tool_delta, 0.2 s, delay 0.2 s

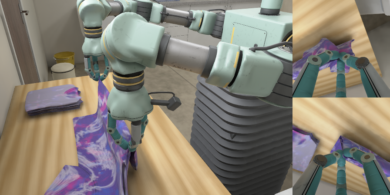R -179 345 780, -1 100 0, 36 1 -93, 0, tips 0 -3 147, 10 7 147, -7 4 147. L -35 345 403, 0 100 0, 37 0 -93, 3, tips 0 3 148, 10 -7 147, -10 -7 147. Base. Camera 509, 0 49 87, 100 0 0

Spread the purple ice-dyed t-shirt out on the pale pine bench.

R536500508500500500526t500524484i472483478m526485478 L536500509500500500520t500476484i473517479m526516479
